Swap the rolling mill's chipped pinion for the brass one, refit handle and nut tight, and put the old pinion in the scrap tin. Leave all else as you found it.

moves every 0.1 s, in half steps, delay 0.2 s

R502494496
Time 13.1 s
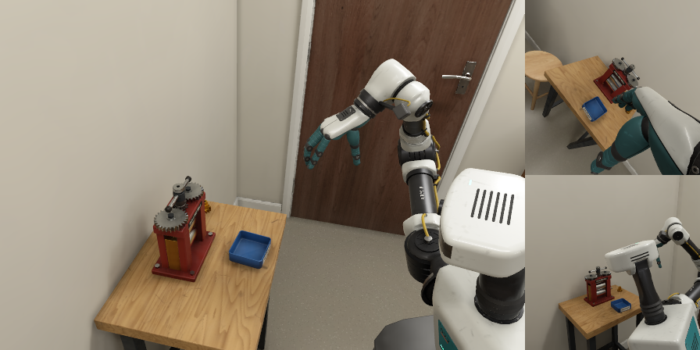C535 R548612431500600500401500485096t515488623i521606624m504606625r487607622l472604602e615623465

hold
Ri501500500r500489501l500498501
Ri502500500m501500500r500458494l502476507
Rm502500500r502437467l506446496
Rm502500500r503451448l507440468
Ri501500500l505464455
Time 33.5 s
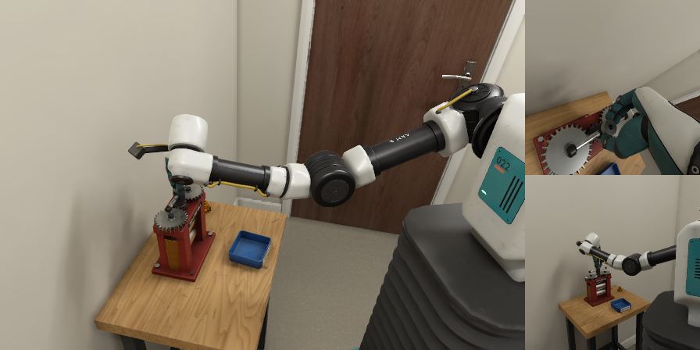C535 R453634431500600500460500592020t515528623i523563624m506563624r490540564l479540558e541607407

R503496500500404500500r500500497l500500498
R501496502500392500500t503530488i498486495m500487495r500500497l500500498
R500496500500386500500t502525491i497489497m499489496r500500497l501501498
R502496499501384502500t501521493i497491498m499492497l501501498
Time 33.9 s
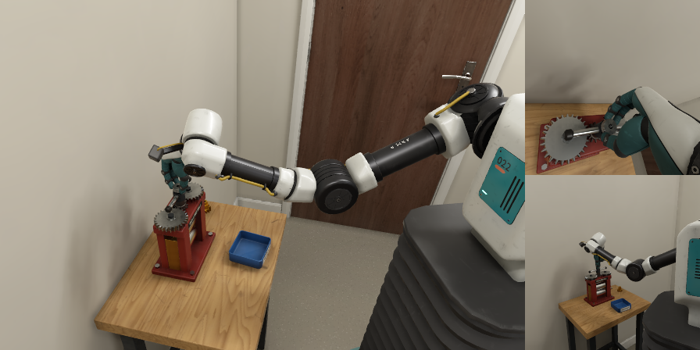C535 R453633431500600500420501560019t516529624i525562624m507563624r490540561l479539555e547618414

R503496500501384502500t500517495i498493498m500493498r500501498l500501498
R503498500500384500500t500514496i499494498m500495498r500501498
R503498500497386500500t499511497i499495498m500496498l500501498
R503498500497394500500t499510497r499501499l500501499
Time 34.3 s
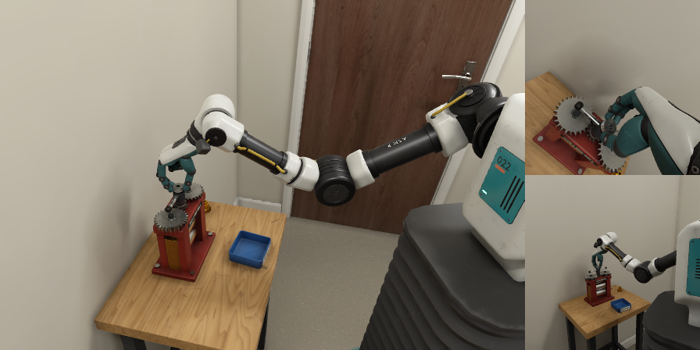C535 R453633431500600501402501482020t516528624i523564625m506563625r490540558l479541552e547618429

R503496500498414501500t499512497
R503496500498450501500t500518495i499491498m500492498r500502499
Rt500522493i498488497m499490497
Rm499490496
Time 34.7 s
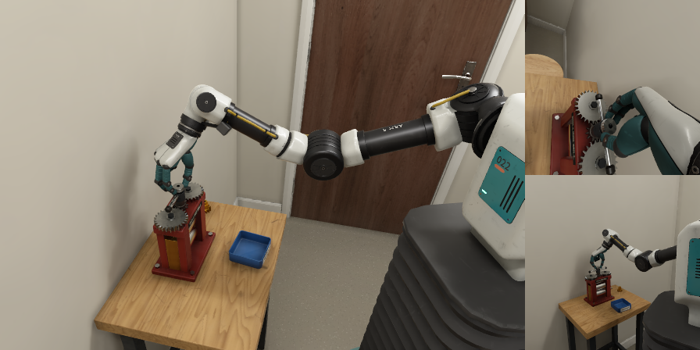C535 R453633431501600500435500424021t516528624i523564625m506564624r490541557l478542551e541605434

Rt500520493i498489496
Rt500516495i499491497m500493497
Rt500507498i500496499m500497499
R503496500501504502500t500499500i500501500m500501500
R503496500501530502500t500497500i500503500m500503500
R503498500500564500500t500496500i499505500m500505500
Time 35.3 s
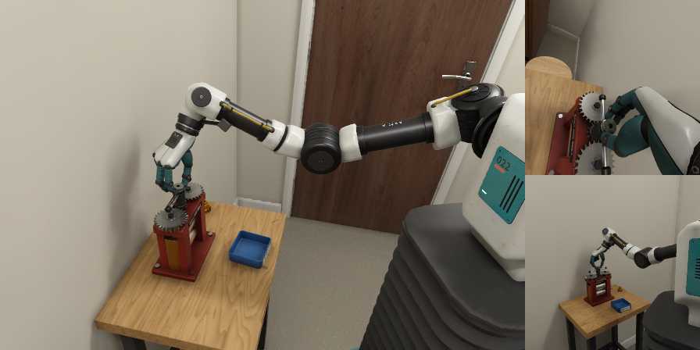C535 R453633431500600500437500423021t516528624i524564625m506564625r490543556l478542551e541605434

R503496498500588500500t499495500i499506500m500506500r500500503l500499501
R502496496500602500500r500499504l500498505
R502496496500610500500i500502500r500497505l500499504
R502496496500612500500i501500500r500498505l500499502
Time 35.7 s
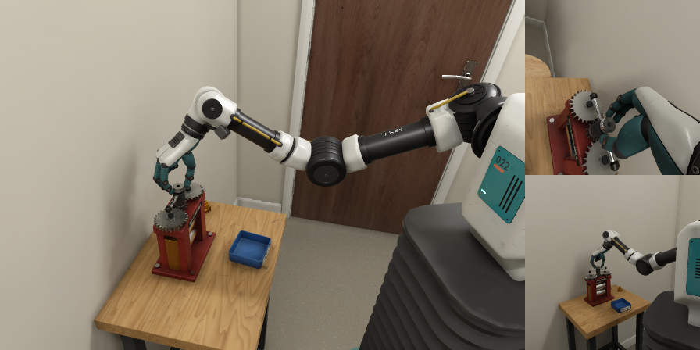C535 R453633431500600500404500470033t516523624i523571625m506570625r490542559l478540553e547618430

R502496496502614499500r499500504l500500502
R502498496502614499500r500501503
R502496496503610500500t499504500i500495500m501496500r500500503l501499504
R502496496502606499500l501499503
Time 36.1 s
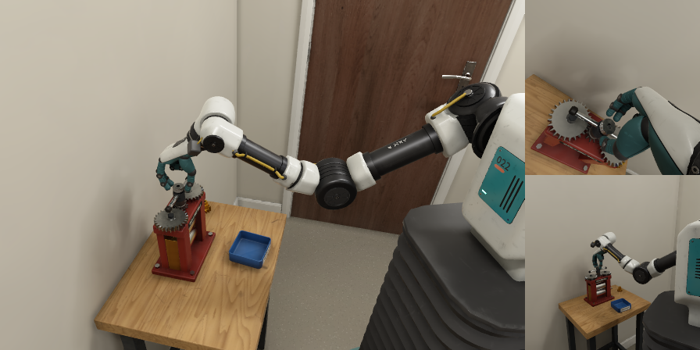C535 R453633431500600499413501550034t516522624i524572625m506571625r490541564l478540557e547619415

R502496496502594499500i500495500
R503494498502558499500t500499500i500495500m500496500
Rt501503500i500499500m500499500
Rt502515496i499494498m499495498r500500498l500501498
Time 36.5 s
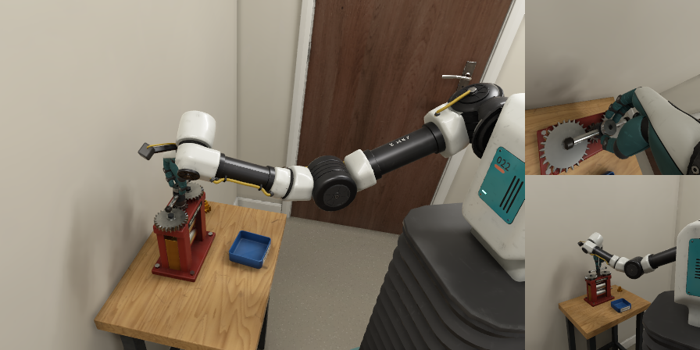C535 R453633431500600499457500590027t514525624i524566625m507567625r490540566l479539560e541607407

R503496498500492500500t503529490i498489495m499489495r500500497l501500497
R502496499500460500500t504535486i498485495m499486494r500500497l501500497
R501496502500426500500i498485494r500500497l501500497
R501496502501402502500t504534486i498483494m500486494r500500497
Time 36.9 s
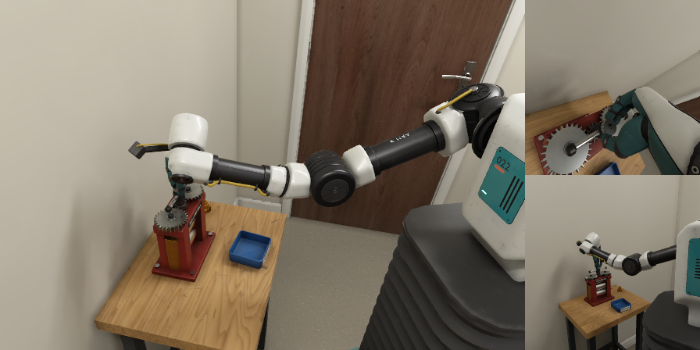C535 R453633431500600499456501590020t515528623i523563624m506563624r490540564l479539557e542610408

R501496502501392502500t504532487i497484495m500487495r500500497l500500498
R501496502500386500500t503529489i497487496m500489496r500500497l500500498
R503496500500384500500t502525492i498489497m500491497l500501498
R503496500500384500500t501521493i499491497m500493497r500501497l500501498
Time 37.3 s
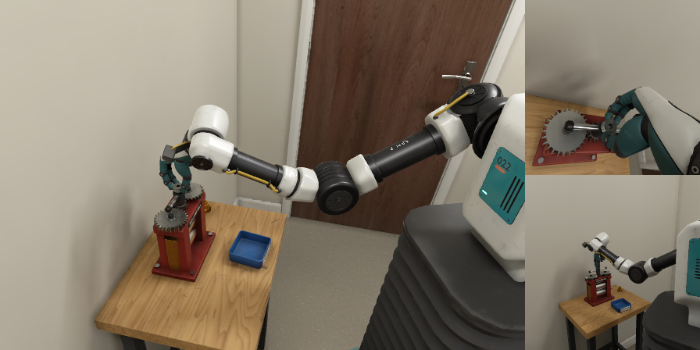C535 R453633431500600500409500540019t515529624i524563625m506562624r490540560l479539554e548620418

R503496500498384501500t501517495i499492498m500494498
R503496500498386501500t500514496i498493498m500495498l500501499
R503496500498394501500t500512497m500496499r499501499l500501499
R502496499498416501500t500507498i499496499m500497499r500501499
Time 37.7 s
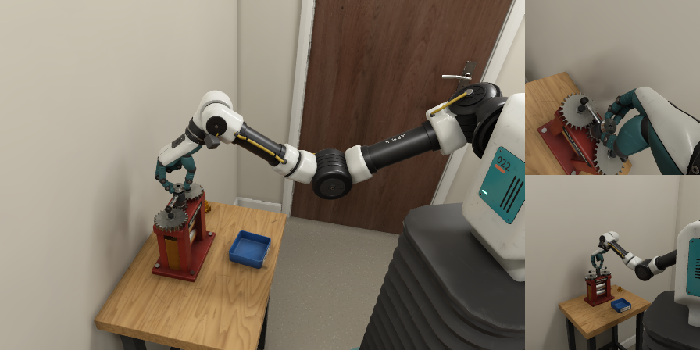C535 R453633431501600500412501452020t516529624i524564625m506563624r490541557l479541552e545614432

R503496500498456501500t500501500i501499500m500499500r500500501l500499500
R504496499498502501500t500499500i501502500m500502500r500499501l500499501
R504496499500548500500t499497500i500504500m500504500
R504498499500580500500t499495500i500506500m500506500r500499502l501500502
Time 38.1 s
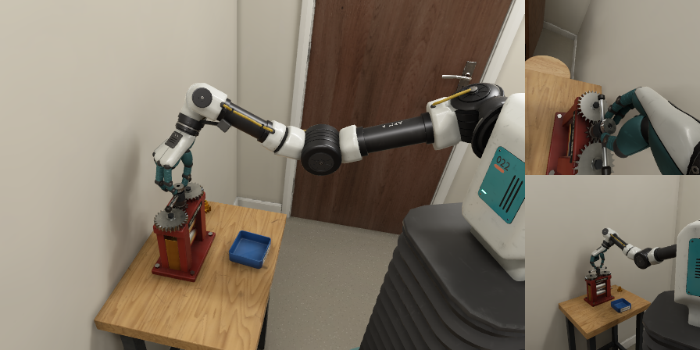C535 R453633431500600500433500425023t516527624i525566626m506564625r490541558l478540552e542606434

R503496498500598500500i499505500r500500503l501499504
R502496496500606500500r500500503l500499503
R501496494501610502500i499500500m500502501
R501496494503614500500r500500502l500500502
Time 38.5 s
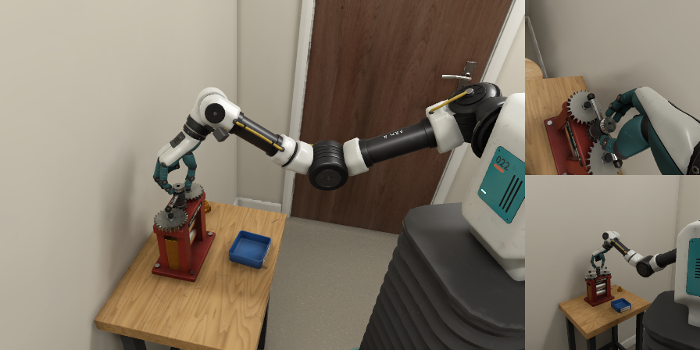C535 R453633431500600499402500482034t515522624i524572626m506570625r490541561l479539555e548619428

R502496496502616499500r500500502
R500496497502614499500t500505500i500495500m500495500r500500505l501500504
R502496499502608499500i500495500
R503496498502602499500i500494500m500494500
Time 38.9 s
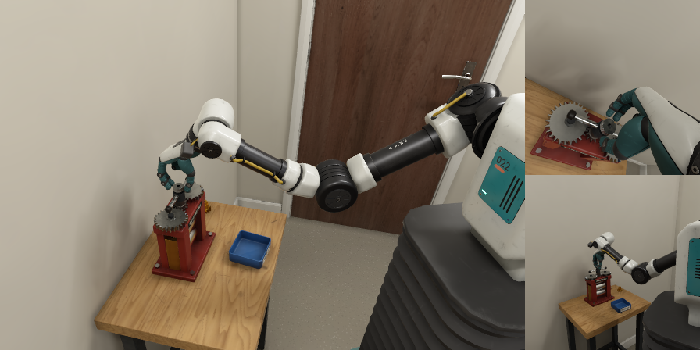C535 R453633431500600499414501552034t515522624i523571626m506571626r490540563l478539557e546617413

R503494498503574500500t500503499i500498499m500498499
R500494497503534500500t502515496i499493498m500494497r500500498l500500498
Rt503527491i499489496m500489495r500500497
R502496499500498500500t505531489i498487496m500488495r500500497l501500497
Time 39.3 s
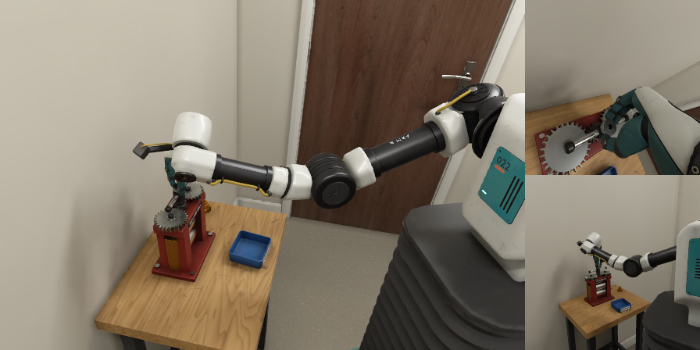C535 R453633431500600500460500591024t514526624i523565625m506565625r490540566l479539560e541607407

R503494500500474500500t506533486i498485494m499487494r500500497
R500494500499438498500t506532487i498486495m499488495r500500497l501501497
R500494500500408500500t504527490i498488496m500490496r500500497
R501494502500392500500t502524492i498489497m500492497r500500497l500500498
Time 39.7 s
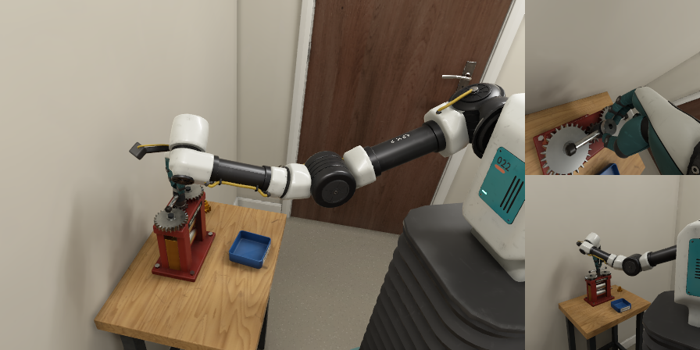C535 R453633431501600500444500583019t515529624i523563624m505562624r490540562l479539556e543612408

R503496500500386500500t502521493i499491497m500494498r500500497l500500498
R502496499500384500500t501518494i499491497m500495498l500500498
R502496499498384501500t500516495i499492497m500496498r499501498l500501498
R502494499498384501500t499514496i499493498m500497499
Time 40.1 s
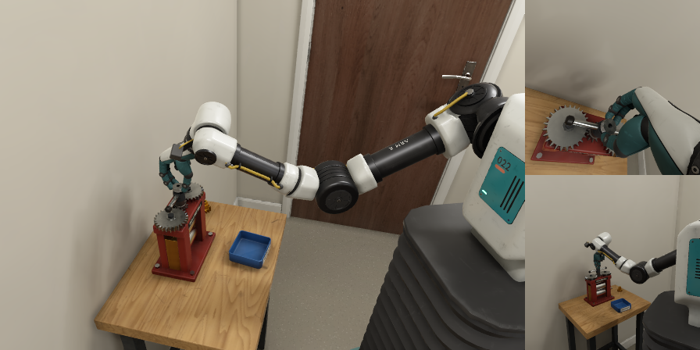C535 R453633431501600500404501529020t516529624i524564625m506562624r491540559l479540553e548620420

R502494499500386503500r500501499l500501499
R502494499500390503500t499517495i498490497m500495498r500501499
R503494498498402501500t499519494m500494497l500501499
R503494498498438501500t499522493i498486497m500490497r500501499
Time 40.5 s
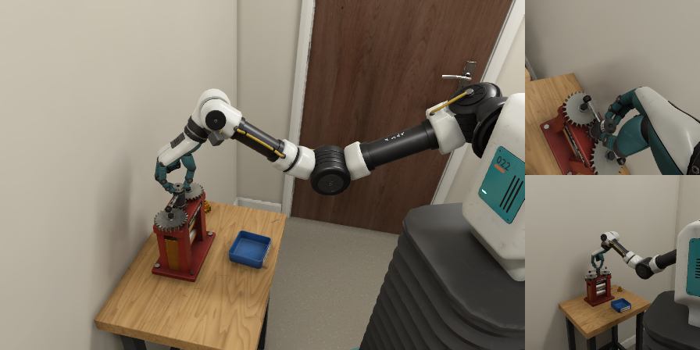C535 R453633431501600501413501451020t516529624i524565625m506563624r490541557l479541552e544612433

R504494499498474501500i498486496r500501499
Rt499519494i499487496m500492497
Rt499514496i499491497m500494498
Ri499492498
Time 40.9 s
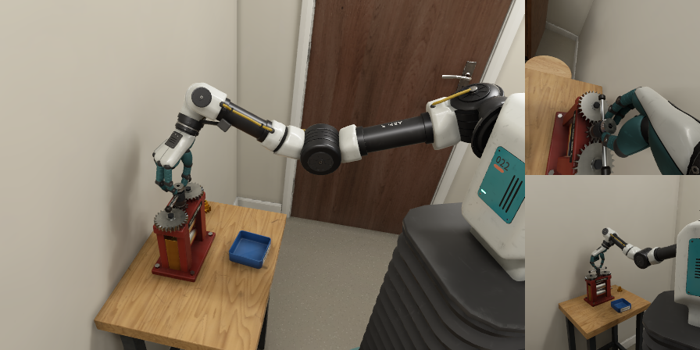C535 R453633431500600500437500423019t515529624i524564625m506563625r490542556l478542551e541605434

R503496500t500507498i499496499m500497499
R503498500t501500500i499500500m500499500
R503498500500520500500t500498500i500502500m500502500
R503498500500554500500t500496500i500503500m500504500
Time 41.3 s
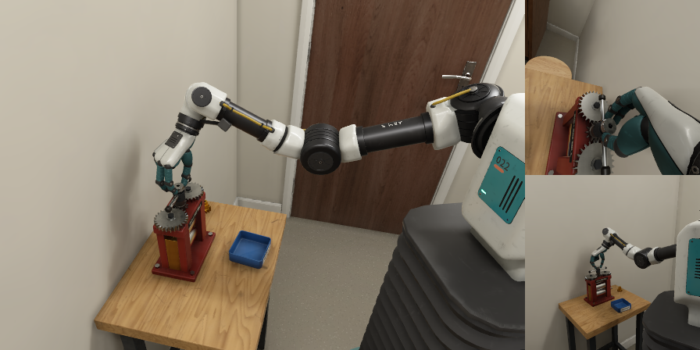C535 R453633431500600500437500423021t515528624i524565625m506564625r490542556l478542551e541605434

R503498498500582500500t500494500i500505500m500506500r500499502l500499501
R502496496501598502500t500496500i499505499m500505500r500497503l501497503
R504496495501608502500r500498506l500498505
R502496493500612500500i500501500l500499503
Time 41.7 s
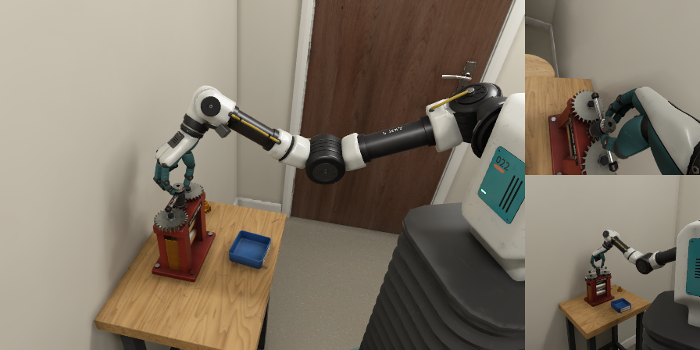C535 R453633431500600500410500456031t515523624i524570626m506569625r490542557l478541551e547617431

R501496494500614500500r500500503l500500502
R500496497502614499500r500500502l501500502
R500496497502612499500t500504500i500496500m500496500r500500504l501500504
R502494496502608499500i500495500
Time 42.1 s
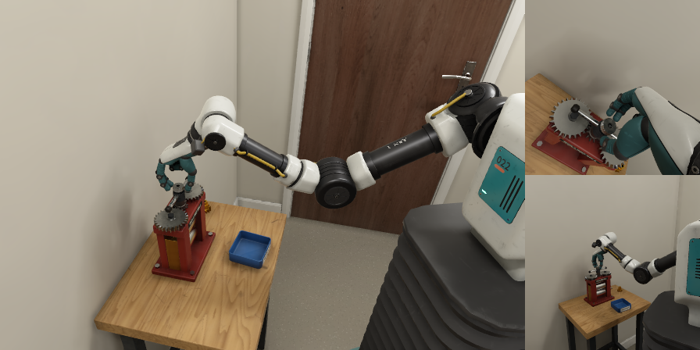C535 R453634431500600499406500535034t515522624i524572625m506571625r490540562l478539556e547619416

R502494496502602499500i500495500m500495500
R503494498503570500500t501498500i500495500m500496500
Rt501501500i500499500m501500500
Rt502512497i499496498m500496498r500500498l500500499
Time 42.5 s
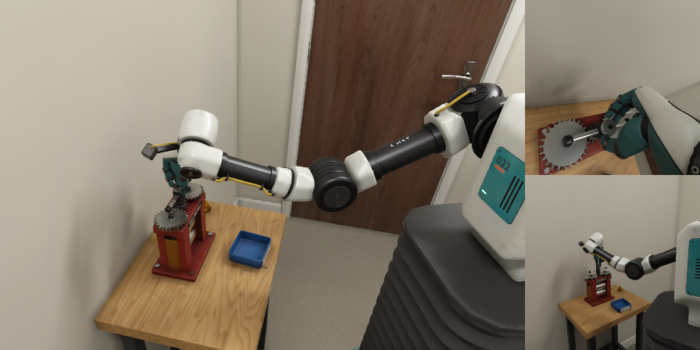C535 R453633431500600500458500591026t514524624i524566625m506565625r490540566l479539559e541608407

Rt503527492i498489496m500489495r500500497l500500497
R502496499500472500500t504538484i498483494m499484492r500500497
R500496500500434500500m499486494r500500497l501500497
R500494500500406500500t504535485m499486494r500500497
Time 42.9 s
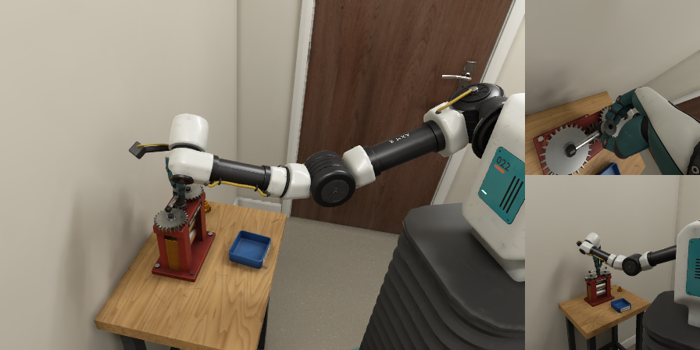C535 R453633431500600500458500591020t515528624i523563624m506562624r490540564l479539557e542609407

R501496502500392500500t504532487i497485495m500487495r500500497l501501498
R501496502500386500500t503528490i497487496m500489496r500500497l500500498
R500496500501384502500t502524492i498489497m500491497l500500498
R502496499501384502500t500520493i499491497m499493497r500501497l500500498
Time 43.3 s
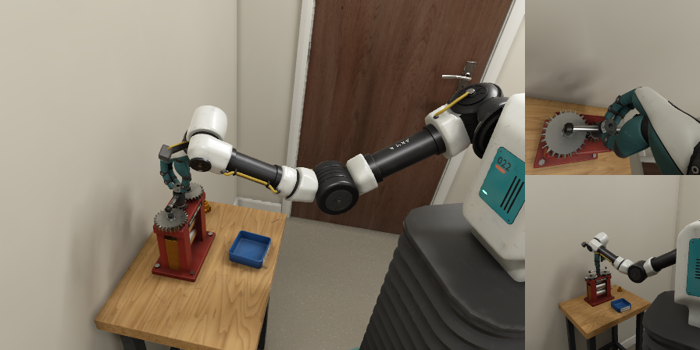C535 R453633431501600499407501536019t517529624i523563625m506562624r491540560l479540554e547619417

R502496499500384500500t499517495i499493498m500495498l500501498
R502496499500386500500t499514496i499494498m500496498
R502496499498392501500t498513497i499493498m500496499r499501499l500501499
R504496499498404501500t499509498i499495499m500497499
